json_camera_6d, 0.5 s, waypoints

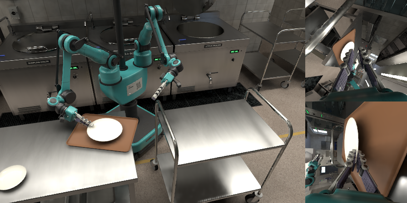R -375 142 1330, 87 50 3, -40 65 65, 3. L 16 -32 1321, -55 76 -34, 21 -27 -94, 17. Camera 1699, 0 -79 -61
{"right": {"position": [-0.375, 0.142, 1.330], "rotation": [-0.302, 0.575, -0.760, -0.399, 0.648, 0.649], "gripper": 0.003}, "left": {"position": [0.016, -0.032, 1.321], "rotation": [0.806, 0.592, 0.010, 0.207, -0.266, -0.941], "gripper": 0.017}}

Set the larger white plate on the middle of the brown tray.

{"right": {"position": [-0.376, 0.146, 1.332], "rotation": [-0.302, 0.574, -0.761, -0.397, 0.650, 0.648], "gripper": 0.000}, "left": {"position": [0.015, -0.031, 1.320], "rotation": [0.811, 0.585, -0.008, 0.191, -0.277, -0.942], "gripper": 0.017}}
